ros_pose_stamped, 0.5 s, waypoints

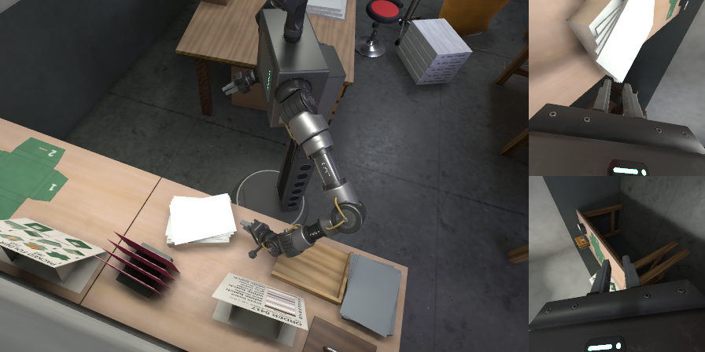R 260 -301 210, 87 0 -50, -50 0 -87, 22. L 260 443 155, 52 -67 -54, 33 -42 84, 22. Base. Camera 359 933 1386, -15 -50 -85, -98 17 8
right_pose: {position: {x: 0.2600, y: -0.3011, z: 0.2104}, orientation: {x: -0.611, y: 0.613, z: -0.354, w: 0.353}}
right_gripper: {position: 0.0222}
left_pose: {position: {x: 0.2601, y: 0.4432, z: 0.1551}, orientation: {x: 0.829, y: 0.284, z: 0.156, w: 0.456}}
left_gripper: {position: 0.0218}
base: {forward: 0.0000, left: 0.0000, turn_left: 0.000}

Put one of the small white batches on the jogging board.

right_pose: {position: {x: 0.2601, y: -0.3008, z: 0.2105}, orientation: {x: -0.611, y: 0.613, z: -0.354, w: 0.353}}
left_pose: {position: {x: 0.2680, y: 0.4381, z: 0.0908}, orientation: {x: 0.776, y: 0.266, z: 0.184, w: 0.542}}
